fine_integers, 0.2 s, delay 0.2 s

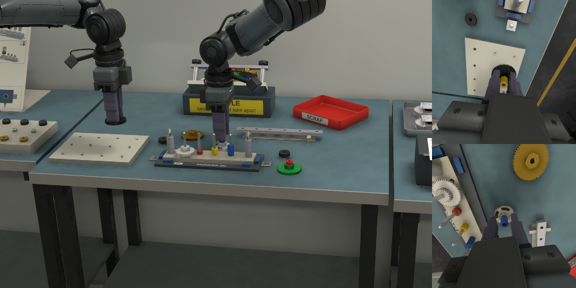R 438 -27 40, 0 0 -100, 100 0 0, 28. L 355 207 109, 0 0 -100, -100 0 0, 18. Base. Camera -1122 -388 693, 89 22 -39, 22 -98 -4
43804,-2688,4027,-22190,-22200,-44,2811,35493,20705,10948,-22235,22151,19,1783,0,0,0

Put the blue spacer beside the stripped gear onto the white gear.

43803,-2689,3435,-22188,-22205,-46,2811,35493,20705,10956,-22240,22155,19,13,-15,9,0
